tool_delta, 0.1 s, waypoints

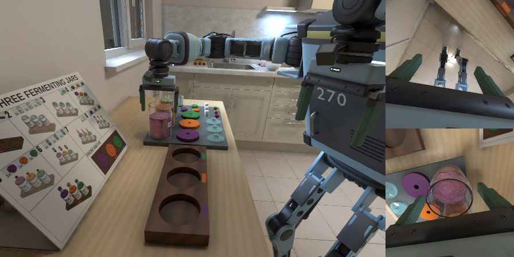R -112 263 751, -1 100 0, -100 -1 3, 110. L 267 151 376, -1 100 0, -37 0 93, 110. Base. Camera 396, 2 41 91, 100 -5 0

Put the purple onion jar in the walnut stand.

R500500530500500500500 L500499500500499500500 B499500500
